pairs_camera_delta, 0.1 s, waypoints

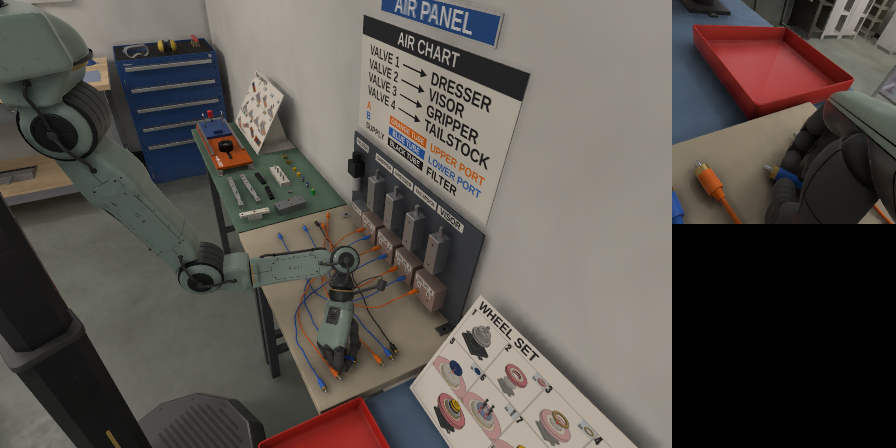R 37 350 1018, 26 85 45, -49 52 -70, 0, tips 22 41 127, 25 68 129, 8 52 86, -13 49 76. Base. Camera 889, 1 -80 -60

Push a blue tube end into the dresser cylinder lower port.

position x=+0 y=+0 z=+0 rotation rx=-0.1 ry=-0.2 rz=+0.2 thumb thumb_x=+0 thumb_y=+4 thumb_z=-2 index index_x=+1 index_y=-4 index_z=-1 middle middle_x=+0 middle_y=+0 middle_z=-3 ring ring_x=+0 ring_y=+0 ring_z=-2 | base forward=+0 left=+0 turn_left=+0.0
